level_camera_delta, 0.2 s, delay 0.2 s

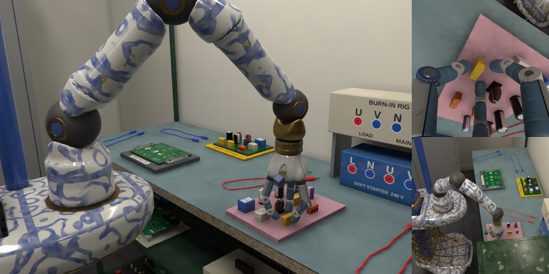R 173 405 766, -1 100 0, -60 -1 80, 32, tips 0 -24 147, 21 12 147, -21 12 147. Base. Camera 444, -1 27 96, 100 3 0

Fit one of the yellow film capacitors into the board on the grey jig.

R500507499500500500487t500507500i494496500m506496500 B500500500
